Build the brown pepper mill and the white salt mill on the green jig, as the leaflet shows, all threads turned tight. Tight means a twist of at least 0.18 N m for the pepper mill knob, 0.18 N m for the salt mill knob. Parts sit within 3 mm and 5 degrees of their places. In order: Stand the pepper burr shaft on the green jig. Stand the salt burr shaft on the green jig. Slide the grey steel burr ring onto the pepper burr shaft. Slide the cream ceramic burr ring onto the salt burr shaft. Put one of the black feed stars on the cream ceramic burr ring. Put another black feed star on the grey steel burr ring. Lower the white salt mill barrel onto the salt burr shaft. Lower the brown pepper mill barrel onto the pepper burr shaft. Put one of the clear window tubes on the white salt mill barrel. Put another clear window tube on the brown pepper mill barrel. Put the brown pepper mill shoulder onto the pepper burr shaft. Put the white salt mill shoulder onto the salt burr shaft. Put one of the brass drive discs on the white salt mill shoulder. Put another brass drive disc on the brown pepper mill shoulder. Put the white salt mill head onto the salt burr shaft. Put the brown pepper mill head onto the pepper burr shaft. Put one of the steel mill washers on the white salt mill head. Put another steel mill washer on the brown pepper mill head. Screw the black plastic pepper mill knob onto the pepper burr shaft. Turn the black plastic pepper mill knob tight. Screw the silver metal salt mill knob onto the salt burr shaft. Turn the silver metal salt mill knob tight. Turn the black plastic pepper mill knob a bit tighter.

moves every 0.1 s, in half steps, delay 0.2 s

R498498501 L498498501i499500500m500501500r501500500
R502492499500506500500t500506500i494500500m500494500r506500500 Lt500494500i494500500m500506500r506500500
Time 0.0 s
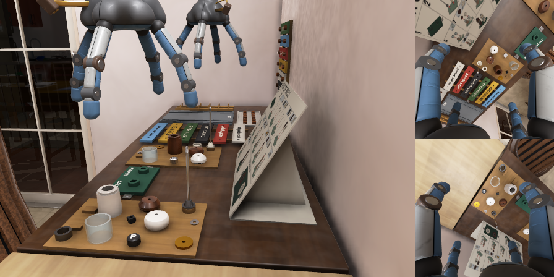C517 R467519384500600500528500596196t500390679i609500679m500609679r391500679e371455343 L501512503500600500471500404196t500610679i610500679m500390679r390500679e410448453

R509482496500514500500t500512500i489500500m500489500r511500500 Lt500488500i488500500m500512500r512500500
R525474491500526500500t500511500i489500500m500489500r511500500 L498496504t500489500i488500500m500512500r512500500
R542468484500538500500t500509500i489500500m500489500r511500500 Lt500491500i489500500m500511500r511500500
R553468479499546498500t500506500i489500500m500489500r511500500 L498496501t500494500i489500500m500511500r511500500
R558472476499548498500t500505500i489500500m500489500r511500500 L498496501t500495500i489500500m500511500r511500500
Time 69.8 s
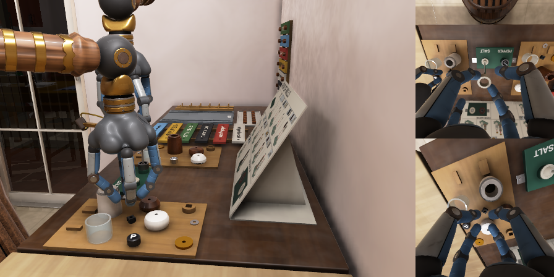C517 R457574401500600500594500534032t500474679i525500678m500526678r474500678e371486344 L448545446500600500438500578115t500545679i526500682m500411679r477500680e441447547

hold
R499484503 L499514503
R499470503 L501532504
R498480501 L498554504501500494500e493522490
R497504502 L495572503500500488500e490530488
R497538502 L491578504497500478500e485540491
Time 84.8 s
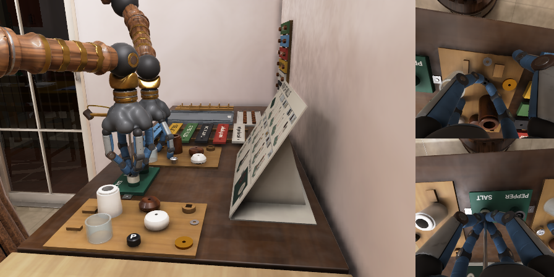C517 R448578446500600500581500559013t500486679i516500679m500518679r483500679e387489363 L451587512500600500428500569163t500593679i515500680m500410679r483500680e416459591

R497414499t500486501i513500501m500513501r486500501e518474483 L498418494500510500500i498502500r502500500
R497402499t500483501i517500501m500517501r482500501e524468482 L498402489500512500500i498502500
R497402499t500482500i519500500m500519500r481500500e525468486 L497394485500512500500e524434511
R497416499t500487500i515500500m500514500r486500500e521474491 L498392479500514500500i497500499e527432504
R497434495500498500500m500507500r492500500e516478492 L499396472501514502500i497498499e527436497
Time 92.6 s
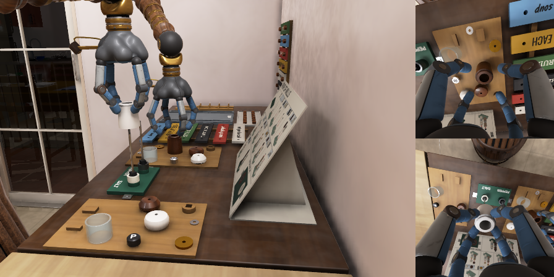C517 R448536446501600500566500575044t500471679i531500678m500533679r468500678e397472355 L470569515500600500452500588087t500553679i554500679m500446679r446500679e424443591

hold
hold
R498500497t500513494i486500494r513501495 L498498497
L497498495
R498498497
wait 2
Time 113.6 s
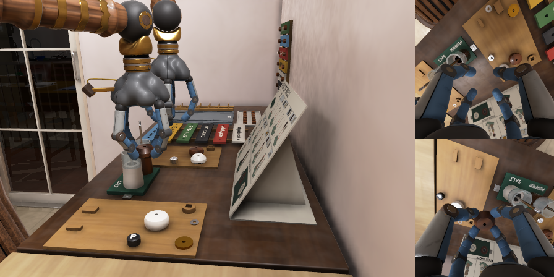C517 R463555425501600500558499582045t500467678i532500679m500531679r468500679e392472348 L473552480499600500499500600062t500540679i540500679m500459680r459500679e439435567

R473446590501506502500 L540548524499536498500e502524477
R472468595500506500500e540500557 L539550522499536498500
R469488599500506500500i486501494m499485494r515499494e538506566 L535552520501536497500
R472510595500506500500e529514570 L531552518501536497500
R475528586e519520566 L524552515499534498500
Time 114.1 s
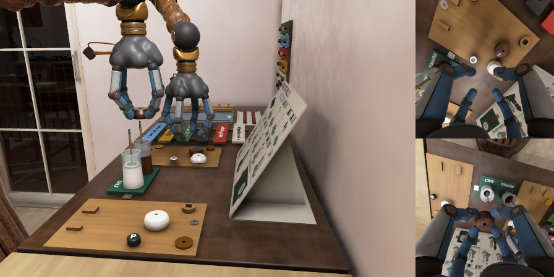C517 R457538447501600500563500578045t500467678i532500679m500531679r468500679e402470358 L485565486499600500534501594062t500540679i540500679m500459680r459500679e439441563

R480532564502504499500e512518552 L517542511501526497500
R486526540 L507530503501518497500
R492512517 L502512499
L497502499502502499500
hold
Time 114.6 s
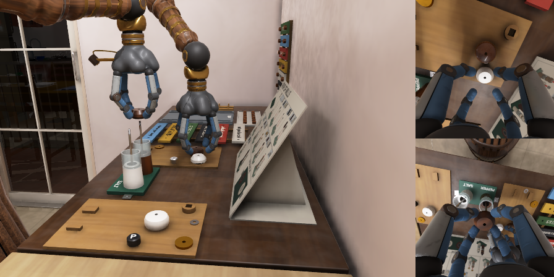C517 R451544468501600499566500575045t500467678i532500679m500532679r468500679e407474373 L492578490500600500558500581062t500540679i540500679m500459680r459500679e438448557

L496496498500500500500
hold
hold
hold
hold
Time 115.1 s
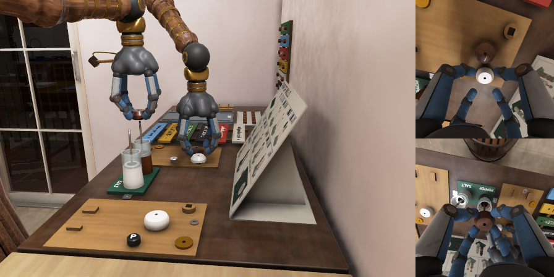C517 R451545468501600500566500575045t500467678i532500679m500532679r468500679e406474374 L492579490500600500559500581062t500540679i540500679m500459680r459500679e438449557

hold
R498500497
hold
R496498498
Rm498485494r515498493
hold
R499500498 L499500498
R499510498 L499512498
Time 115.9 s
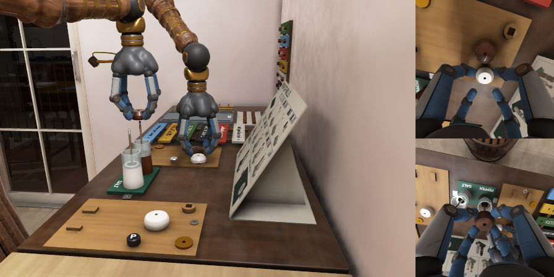C517 R451545468501600500566499575045t500467678i532500679m500531679r468499679e406474373 L492579490500600500559500581062t500540679i540500679m500459680r459500679e438449557

R497524499 L498524497
R497542499 L499530498
R499558498 L499530498
R497562499500500500500 L497524499
R497554499 L497514499
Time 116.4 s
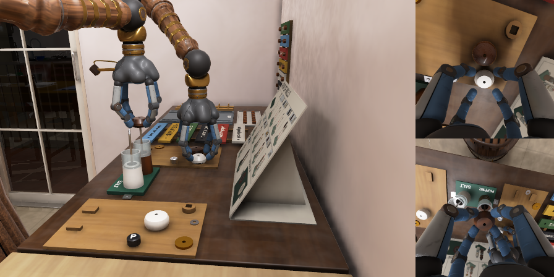C517 R451552468501600500566500575045t500467678i532500679m500531679r468499679e405477374 L492584489499600500559500581062t500540679i540500679m500459680r459500679e437452555

R497538499e496508508
R497522499 L497500499
R499510498
Ri486500494m500485494r516500493
Lm499501500
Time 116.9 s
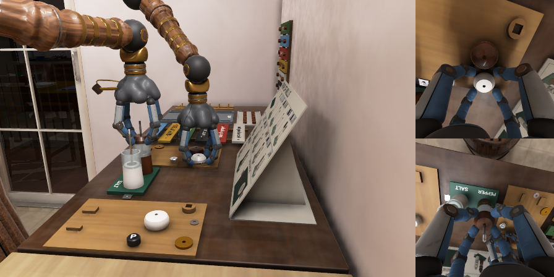C517 R451564468500600500566500575045t500467678i532500679m500531679r468499679e402481376 L492587489500600500559500581062t500540679i540500679m500459679r459500679e436455553

Lm499501500
Rt500508497i489500496m499489496r512499495 Lt500496500i497500500m499504500r504500500
R497498499t500503499i496500499m500496499r504500499 L497498499t500494500i494500500m500506500r506500500
Rt500499500i501500500m500501500r499500500 Lt500494500m500506500
R499496498t500499500r499500500 L497496499t500494500i494500500m500506500r506500500
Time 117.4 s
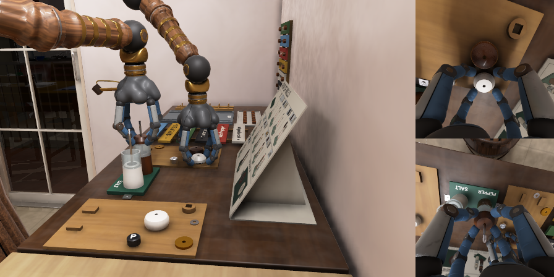C517 R451564468501600500566500575045t500467679i532500679m500532679r468500679e402481376 L492587489500600500559500581058t500538679i539500679m500461679r460500679e436455553

R499492498t500498500i502500500m500502500r498500500 Lt500494500i494500500m500506500r506500500
R497476499t500498499i502500499m500502499r498500499 Lt500497500i494500500m500503500r506500500
R497458499t500494499i506500499m500507499r494500499 L497498499t500498499i497500499m500504498r503500499
R497434499t500496500i505500500 Lt500494497i492500496m500510496r508500496
R498418497m500505500e522468490 Lt500490495i487500493m501515493r513500493
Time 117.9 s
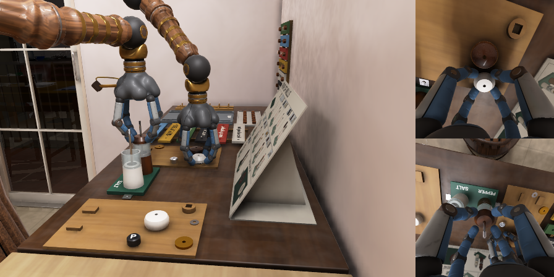C517 R451560468501600500566500575051t500464678i535500679m500534679r465500679e402480376 L492587489500600500559500581047t500532680i533500680m500466680r467500680e436455553

R502430489 Lt500488494i484500492m501517492r516500492
R508454476500498500500 L497496499t500489495
R518478447499494503500 L496486498
R531490420499492503500 L495470496e508482502
R540500404500490500500 L488446489e512464511
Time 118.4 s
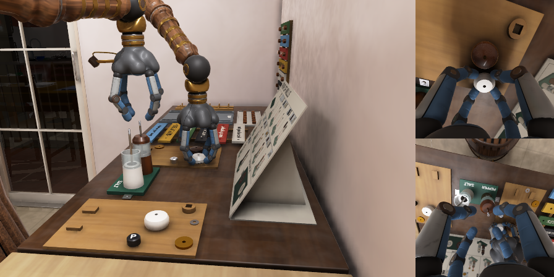C517 R452544464501600500565499576060t500461679i539500679m500540679r460500678e405474371 L492587489500600500559500581045t500531679i532500679m500467679r468500679e436455553

R540508400500490500500 L479426478e514454517
R538514398500490500500 L468416469e514450515
R540518400500490500500 L459412463e514450510
R541522402499490498500 L454414456e512454504
R539526403499490498500 L451418451e513460494
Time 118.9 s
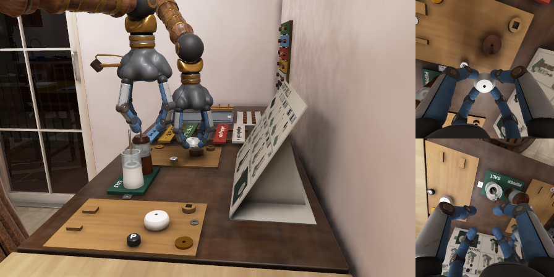C517 R464546438500600500557500582060t500461679i539500679m500540679r460500678e400470356 L487570484501600500559500581045t500531679i532500679m500467679r468500679e439444559

R540530404500490500500 L449424447e515458486
R538534405500490500500 L445430445
R538540408499490498500e493492486 L439436440
R536544409499490498500e497494492 L435444437
R536550412499490498500e502498499 L431456435
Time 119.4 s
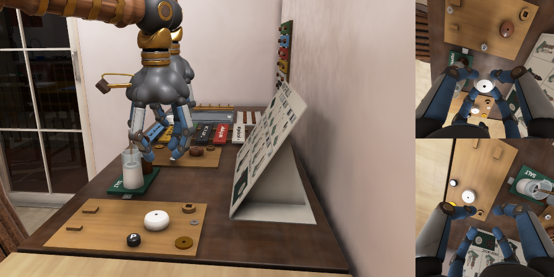C517 R475555411500600501548500587060t500461679i539500679m500540679r460500678e395467347 L473549470501600500559500581045t500531679i532500679m500467679r468500679e443431559

R533554416499490498500 L429470432
R532556421499490498500 L429490432
R530558430499490498500 L434510436e507518441
R523548447498492497500 L449520452
R512532468498494497500 L467520471
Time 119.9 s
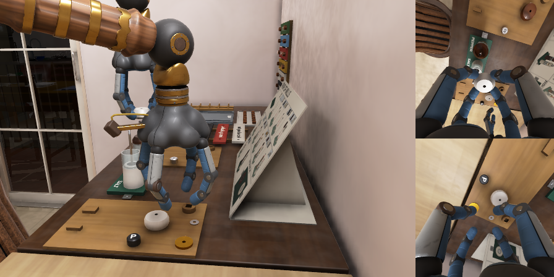C517 R485570387499600501539500592060t500461679i539500679m500540679r460500678e394467346 L454541452500600500559500581045t500531679i532500679m500467679r468500679e446427548

R504516488 L482512490i485501494r515499494
R500502500
hold
hold
hold
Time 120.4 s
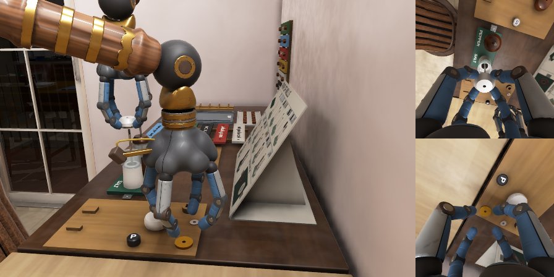C517 R488577380501600500536500593060t500461679i539500679m500540679r460500678e395469348 L448545446500600500559500581045t500531679i532500679m500467679r468500679e446431541

hold
L498498501
hold
hold
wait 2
R498498504 L498498504
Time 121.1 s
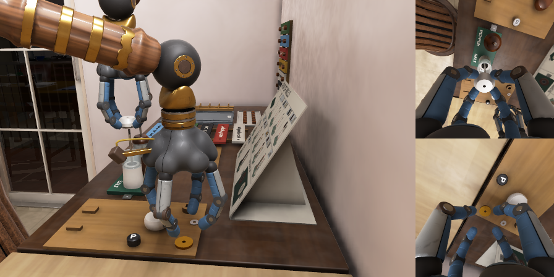C517 R488577380501600500536500593060t500461679i539500679m500540679r460500678e395469348 L449545446500600500559500581045t500531679i532500679m500467679r468500679e446431541

R499498506 L499498506
hold
R498496504
hold
hold
Rt500496501i506500502m500503501r495500502
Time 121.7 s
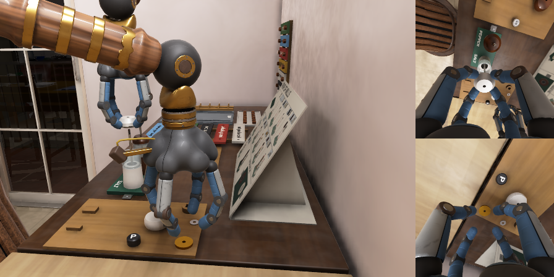C517 R488577381501600500536500593060t500461679i539500679m500540679r460500678e395469348 L449545446500600500559500581045t500531679i532500679m500467679r468500679e446431541

Rt500479506i522500505m500520505r474500506
Rt500460506i571500499m500545505r441500503
Rt500442500i583500488m500559500r413500485
Rt500454495i570500481m500550495
Rt500471494i537500483r452500477
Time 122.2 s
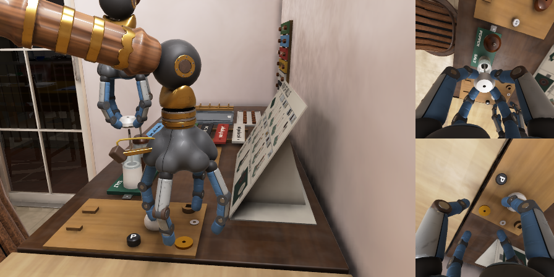C517 R488577381501600500536500593120t500431685i583500685m500570685r420500685e395469348 L449545446500600500559500581045t500531679i532500679m500467679r468500679e446431541

Rt500486496i518500489
Ri514500489r488500491
Rt500497499r495500495
Rt500501500i507500494r497500497
Rt500511501m500495500 L498504501
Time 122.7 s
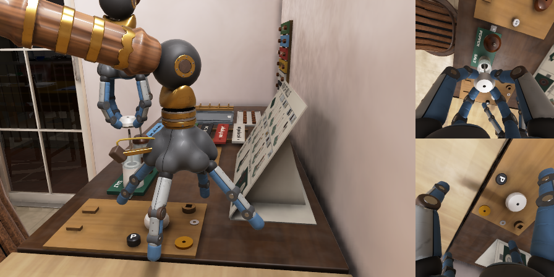C517 R488577381501600500536500593196t500389678i641500661m500609679r357500660e395469348 L449545446500600500559500581045t500531679i532500679m500467679r468500679e446431541

R498500501t500514501m500489500 L497510499
Rt500512500m500489500 L496516501
R497500502t500508499m500489499 L498522501
R498500504t500505499m500489499 L499534503
Rt500504500m500489500 L497550502e494530487
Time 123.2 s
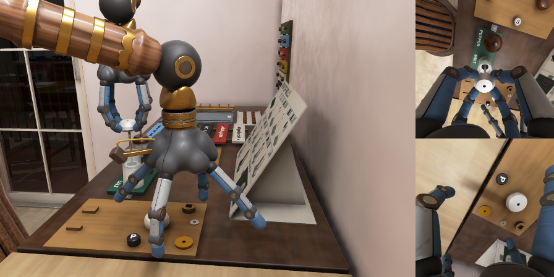C517 R488577381501600500536500593175t500403679i646500657m500598679r354500658e395469349 L448548446500600500559500581045t500531679i532500679m500467679r468500679e446432540

R498500501t500506500m500488500 L497558502e492534484
R498500501t500507500m500487500 L499552503e491534487
R497500502t500508500m500488500 L499538503e493526490
R498500504t500508500m500488500 L497524502
Rt500508500m500488500 L497512502
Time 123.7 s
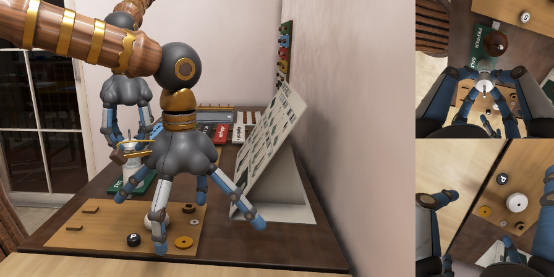C517 R488578381501600500536500593147t500413679i646500657m500579679r354500658e395469349 L449561446499600500559500581045t500531679i532500679m500467679r468500679e444440537

R497500502t500508500m500488500
Rt500508500m500488500
R498502501t500509500m500488500
Rt500509500m500488500
R499500503t500511500m500488500
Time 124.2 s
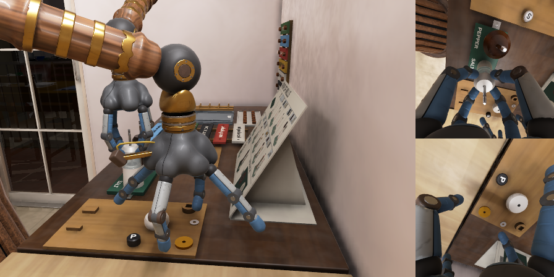C517 R488578381501600500536500593117t500426679i646500657m500562679r354500658e395469349 L449564446500600500559500581045t500531679i532500679m500467679r468500679e443442537

R497500502t500512500m500488498
R497500502t500512500m500488493
Rt500512500m500489490
R498500501t500512500m500489486
Rt500512496m500495493
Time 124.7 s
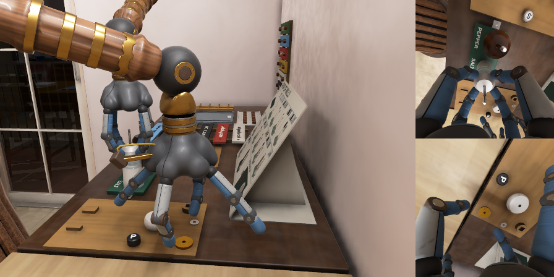C517 R488579381501600500536500593080t500443679i646500657m500543674r354500658e395470350 L449564446500600500559500581045t500531679i532500679m500467679r468500679e443442537

R498500504t500512492m500495495
R498500504t500510489
R497500502t500510488m500498498
R498500501t500506498i499500501m500496498r501500501
R498500501t500499502i500500501m500500499r499500500
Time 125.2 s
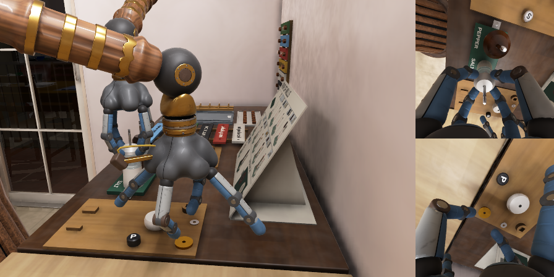C517 R488580381501600500536500593052t500462669i646500657m500533664r354500658e395470350 L449564446500600500559500581045t500531679i532500679m500467679r468500679e443442537

R497500502t500500499
R497500502t500502497m500499500
Rt500503498i497500502m500495498r503500503
Rt500501498i501500499m500500501r500500499
Rt500500499i503500497m500502501r499500499
